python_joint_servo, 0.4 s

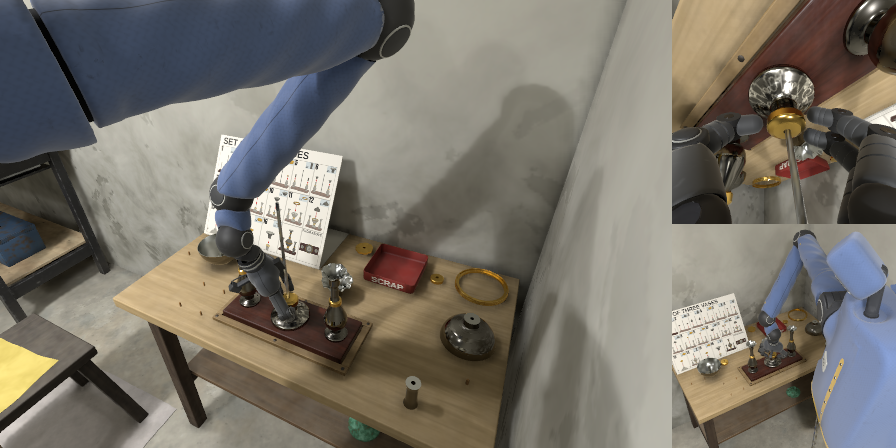R joints 0 97 -54 126 -51 -44 140, 271 -700 800, -1 -40 -92, 93 -33 13, 51, tips 0 -37 160, 15 36 163, -15 36 163. Torso joints 806. Base. Camera -375 -378 1493, 67 -50 -54, -61 -79 -2
arm.servo_j([0.000, 1.697, -0.947, 2.205, -0.898, -0.760, 2.444])
arm.gripper.move(0.051)
arm.move_thumb(0.000, -0.037, 0.160)
arm.move_index(0.015, 0.036, 0.163)
arm.move_middle(-0.015, 0.036, 0.163)
torso.move(0.806)
base.move(0.000, 0.000, 0.000)

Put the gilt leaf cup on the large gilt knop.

arm.servo_j([0.019, 1.747, -0.920, 2.267, -0.961, -0.732, 2.507])
arm.gripper.move(0.062)
arm.move_thumb(0.000, -0.043, 0.169)
arm.move_index(0.015, 0.041, 0.171)
arm.move_middle(-0.015, 0.041, 0.171)
